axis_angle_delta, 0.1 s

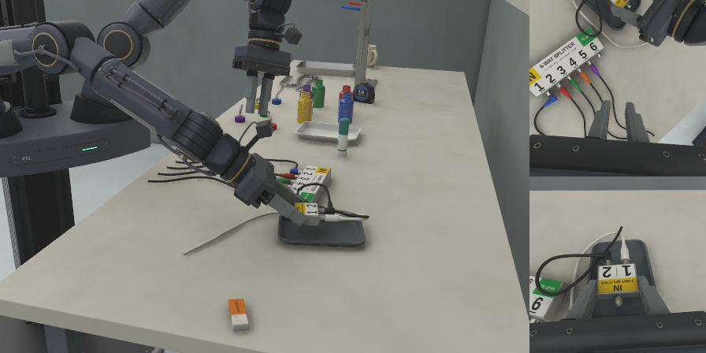R 686 279 47, 45 66 -60, 82 -57 -2, 54. L 478 322 183, 17 -23 -96, -5 -97 23, 20. Camera 1427 -300 483, -77 52 -37, 56 83 2

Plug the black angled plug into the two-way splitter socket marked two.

right position: 0.5 0.1 -0.4; rotation: -0.15 -0.90 -0.41 0.9; gripper: 4.4
left position: 0.0 0.0 0.0
